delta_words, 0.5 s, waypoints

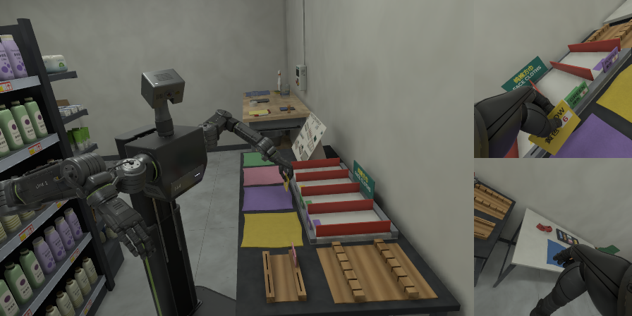R -272 405 557, 0 100 0, 85 0 -52, 81, tips 13 -10 103, 18 89 104, 3 90 105, -11 90 102, -24 88 86. L 182 663 1330, 2 99 -14, -97 5 25, 0, tips 15 -35 103, 17 -47 105, 5 -44 105, -10 -40 101, -23 -42 92. Base. Camera 782, -4 37 93, 100 10 0

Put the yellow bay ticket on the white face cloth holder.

R right 0 L right 54 down 32 away 70 tipright 1t498475486i499520490m499508495r500502499l500500500
